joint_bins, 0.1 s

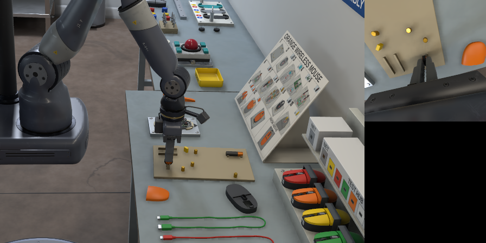R joints 19 37 109 0 34 -15, 398 -119 847, -1 0 -100, -8 -100 0, 7. Torso joints 503. Base. Camera 176 -1511 1697, 16 87 -46, 99 -14 8

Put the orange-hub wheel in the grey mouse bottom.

124 123 127 128 134 132 0 128 128 128 128
